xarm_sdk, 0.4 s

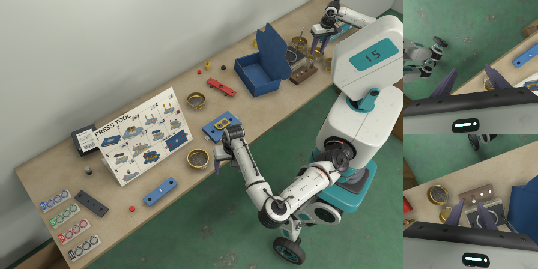R 390 -522 980, 0 1 -100, 66 75 1, 44. L 380 380 978, 1 0 -100, 71 71 1, 86. Base. Camera 85 985 2172, 34 -47 -82, -81 -59 0
right.set_servo_cartesian([389.9, -522.4, 980.2, 179.6, -0.6, 138.4])
right.set_gripper_position(294)
left.set_servo_cartesian([380.1, 379.5, 978.3, 179.6, 0.3, 134.9])
left.set_gripper_position(570)
base.move(0.0, 0.0, 0.0)

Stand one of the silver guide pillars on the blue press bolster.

right.set_servo_cartesian([392.4, -560.1, 944.6, 179.7, -0.2, 135.6])
left.set_servo_cartesian([380.2, 379.6, 978.2, 179.6, 0.2, 134.9])
base.move(0.2, -0.1, 0.0)
